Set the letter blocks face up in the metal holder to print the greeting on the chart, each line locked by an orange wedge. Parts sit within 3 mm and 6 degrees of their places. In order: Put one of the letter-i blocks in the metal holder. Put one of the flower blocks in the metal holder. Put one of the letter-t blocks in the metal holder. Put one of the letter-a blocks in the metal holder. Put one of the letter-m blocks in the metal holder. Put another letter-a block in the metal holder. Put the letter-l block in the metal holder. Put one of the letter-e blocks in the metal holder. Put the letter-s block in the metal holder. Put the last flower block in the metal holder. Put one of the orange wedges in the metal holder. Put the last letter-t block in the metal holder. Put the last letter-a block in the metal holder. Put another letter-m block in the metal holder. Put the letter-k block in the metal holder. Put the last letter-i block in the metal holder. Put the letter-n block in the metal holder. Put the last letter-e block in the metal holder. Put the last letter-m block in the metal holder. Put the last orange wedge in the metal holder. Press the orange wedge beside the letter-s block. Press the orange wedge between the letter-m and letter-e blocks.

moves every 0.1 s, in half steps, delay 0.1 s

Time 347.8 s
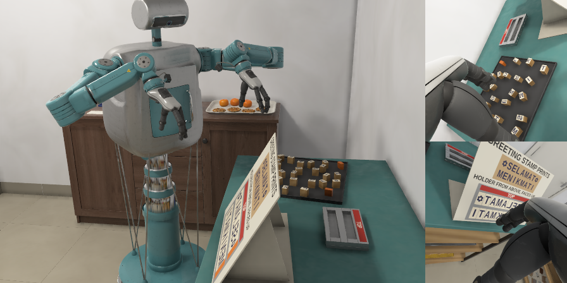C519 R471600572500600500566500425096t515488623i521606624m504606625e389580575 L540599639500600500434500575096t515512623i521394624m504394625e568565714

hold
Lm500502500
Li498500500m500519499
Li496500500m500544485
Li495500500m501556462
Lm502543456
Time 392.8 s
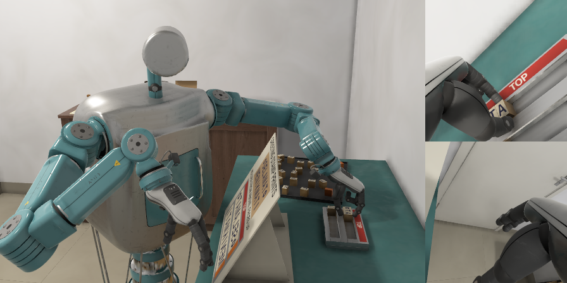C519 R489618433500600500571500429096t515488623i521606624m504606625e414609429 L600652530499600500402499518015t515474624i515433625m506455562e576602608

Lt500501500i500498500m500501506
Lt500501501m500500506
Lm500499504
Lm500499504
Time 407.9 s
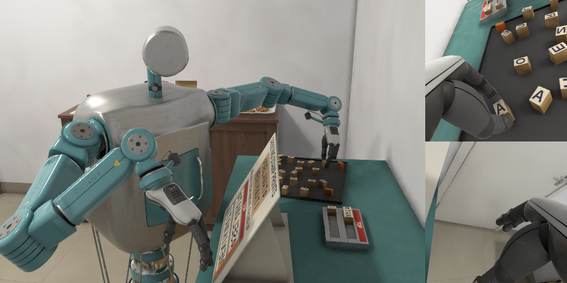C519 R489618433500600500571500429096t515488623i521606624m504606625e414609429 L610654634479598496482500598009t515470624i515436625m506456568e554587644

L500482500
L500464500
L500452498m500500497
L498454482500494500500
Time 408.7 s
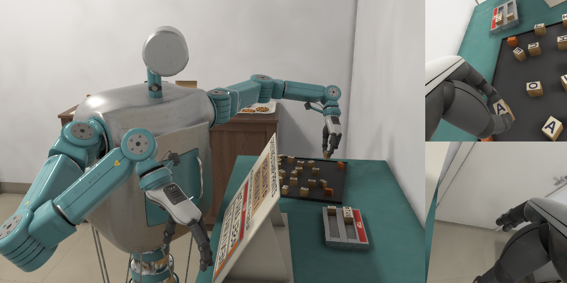C519 R489618433500600500571500429096t515488623i521606624m504606625e414608429 L609642627480598495474500597009t515470624i515436625m506456563e547584649

L489500401498470500500
L488500387498466500500e475494514
L487500376498462500500
L487500370498460500500
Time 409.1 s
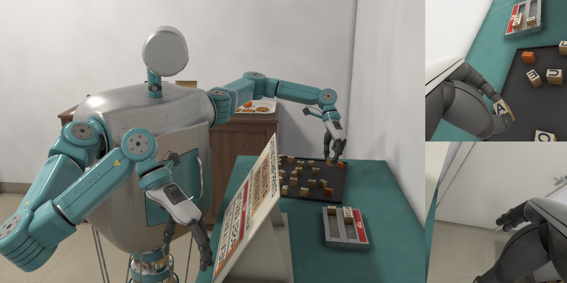C519 R489618433500600500571500429096t515488623i521606624m504606625e414608429 L607641607481598491454499589009t515470624i515436625m506456563e541582653

L487500372498460500500
L487500374498462500500
L487500378498464500500
L486502380500464500500
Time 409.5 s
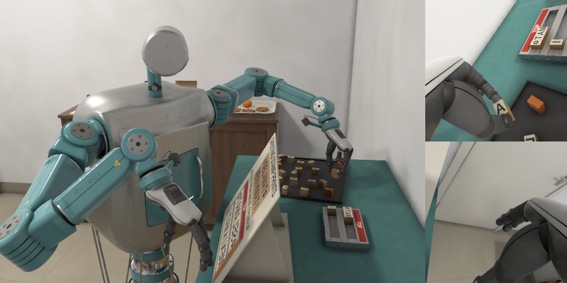C519 R489618433500600500571500429096t515488623i521606624m504606625e413608429 L605641580484598486431499572009t515470624i515436625m506456563e544578651

L486502382500464500500
L486500380498462500500
L489498375498460498500
L491498377498460498500
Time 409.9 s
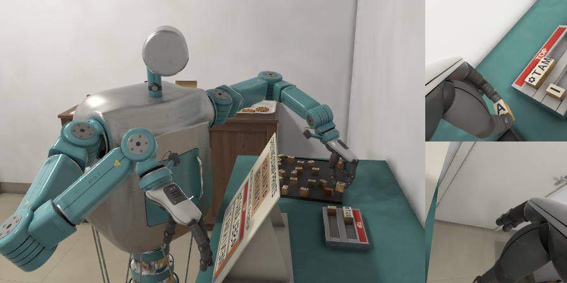C519 R489618433500600500571500429096t515488623i521606624m504606625e413608429 L601642554488598483415498552009t515470624i515436625m506456563e557582641

L490498383498462498500
L490500403500468498500e559538397
L491504425500476500500
L495510447500484500500
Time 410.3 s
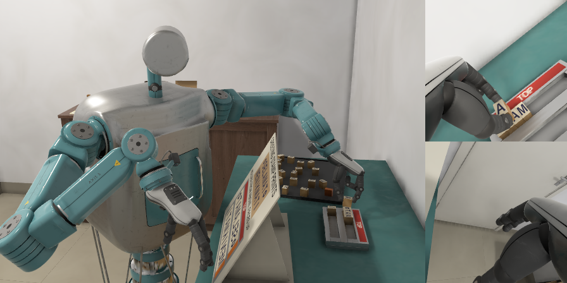C519 R489618433500600500571500429096t515488623i521606624m504606625e414608429 L600642529494598480404500528009t515470624i515436625m506456563e573592620

L497520466500488500500
L498518480
hold
hold
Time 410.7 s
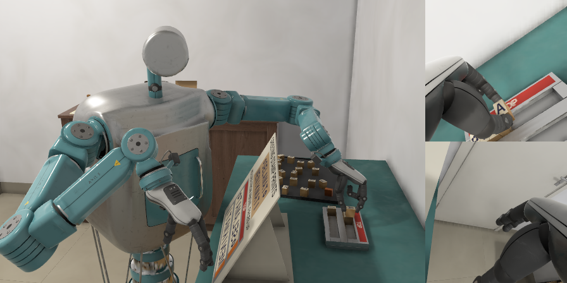C519 R489618433500600500571500429096t515488623i521606624m504606625e414608429 L599644521495598479402499519009t515470624i515436625m506456563e577596609

hold
L500508502
L498516502500498500500
L500520502
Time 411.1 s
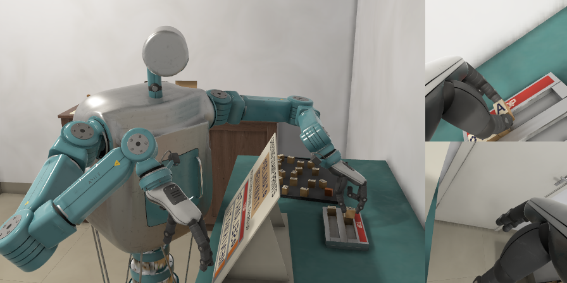C519 R489618433500600500571500429096t515488623i521606624m504606625e414608429 L599645521496598479402500519009t515470624i515436625m506456563e577596609

L500522502
L500524502
L500522502
L500518502
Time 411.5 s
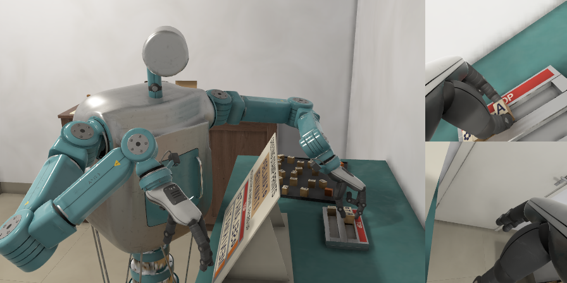C519 R489618433500600500571500429096t515488623i521606624m504606625e414609429 L599650521496598479402499518009t515470624i515436625m506456563e576598609

L500514502t500489497i502511497m500499500
L500508502t500496499i501504499
Lt500501500i500499500m500501500
Li500499500m500501500
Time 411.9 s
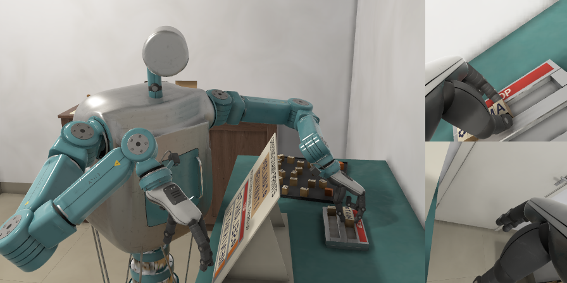C519 R489618433500600500571500429096t515488623i521606624m504606625e414609429 L599653522496598479402500518009t515470624i515436625m506455563e576599610

L500498500t501502500i500498500
Lt501502500i500498500
Lt501503500i500497500
Lt500503500i500498500m500500501
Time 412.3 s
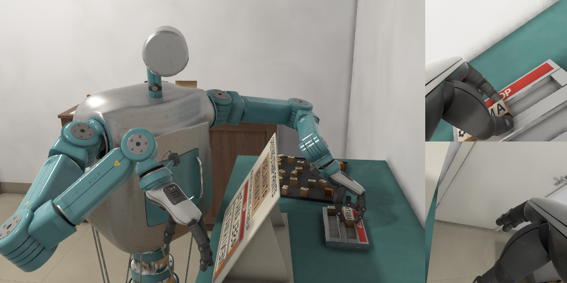C519 R489618433500600500571500429096t515488623i521606624m504606625e414609429 L599653522496598479402499518012t515472624i515433625m507456563e576599610

Lt500503500m500500506
Li500499500m500500508
L500492500m500500508
L500484500m500500503
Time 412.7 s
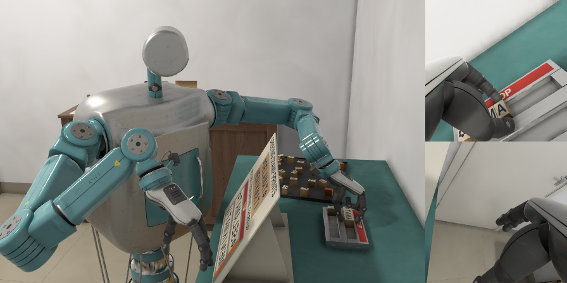C519 R489618433500600500571500429096t515488623i521606624m504606625e414609429 L599653522496598479402500518016t515475624i515431625m507457568e576599610

L500470502500504500500m500500502
L499464506500512500500m500500502
L497470512500522500500
L495484516500530500500m500500502
